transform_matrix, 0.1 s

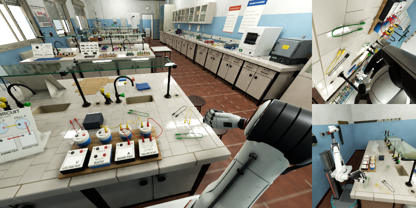R 554 -343 1085, 98 -13 -17, 7 96 -28, 17, tips 24 40 155, 24 94 157, 9 62 105, -14 57 94, -30 55 85. Base. Camera 27 139 1599, 80 -15 -58, -18 -98 0
matrix: -0.203 0.074 0.976 0.554 -0.261 0.957 -0.127 -0.343 -0.944 -0.281 -0.175 1.085; gripper: 0.017; thumb: 0.024 0.040 0.155; index: 0.024 0.094 0.157; middle: 0.009 0.062 0.105; ring: -0.014 0.057 0.094; little: -0.030 0.055 0.085
base: 0.000 0.000 0.000

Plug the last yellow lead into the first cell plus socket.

matrix: -0.086 0.001 0.996 0.564 -0.485 0.873 -0.043 -0.337 -0.870 -0.487 -0.075 1.074; index: 0.024 0.094 0.156; middle: 0.009 0.062 0.106; ring: -0.014 0.057 0.093
